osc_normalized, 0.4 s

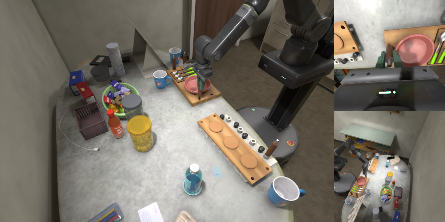R 605 -80 123, -1 -1 -100, -1 -100 1, 21. Base. Camera 1053 553 748, -25 -64 -73, -91 41 -5

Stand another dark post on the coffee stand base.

[-0.003, 0.005, -0.017, 0.000, 0.000, 0.000, 0.99, 0.000, 0.000, 0.000]
